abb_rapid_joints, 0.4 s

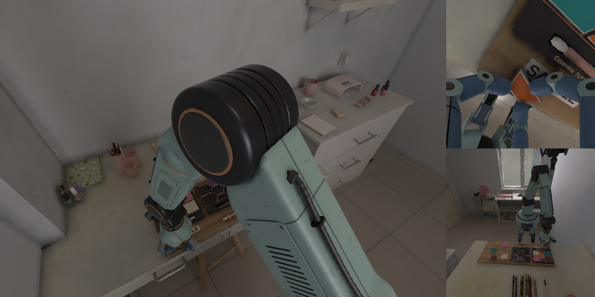R joints -22 27 119 -10 25 113, 362 162 764, 0 0 -100, 15 -99 0, 24, tips 0 -21 133, 17 10 133, -17 10 133. Torso joints 193. Base. Camera 50 172 1447, 65 -33 -68, -46 -89 0
MoveAbsJ [-22.4,27.0,118.8,-10.2,24.7,113.0], vmax, fine, tool0;
g_MoveTo 23.8;
Set_thumb [0.0,-20.7,133.0];
Set_index [16.7,9.6,133.0];
Set_middle [-17.1,9.9,133.1];
Set_torso [192.7];
Set_base [0.0,0.0,0.0];

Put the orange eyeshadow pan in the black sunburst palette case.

MoveAbsJ [-22.1,24.1,119.1,-9.2,27.3,108.3], vmax, fine, tool0;
g_MoveTo 7.4;
Set_thumb [0.0,-17.3,131.2];
Set_index [12.6,7.1,130.4];
Set_middle [-12.0,6.9,130.1];
Set_base [0.1,0.0,0.0];
